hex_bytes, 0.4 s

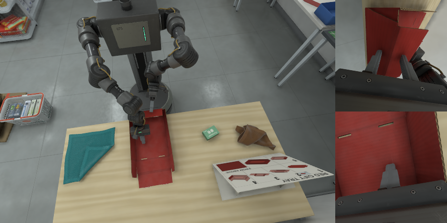R -174 977 288, 7 91 -42, -99 1 -16, 0. L -125 911 480, -13 57 -81, 9 -81 -58, 45. Base. Camera 995, -2 89 45, 100 2 0

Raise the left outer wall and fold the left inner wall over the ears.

8B6802855800800800FFF82587B8A4800800800991800800800
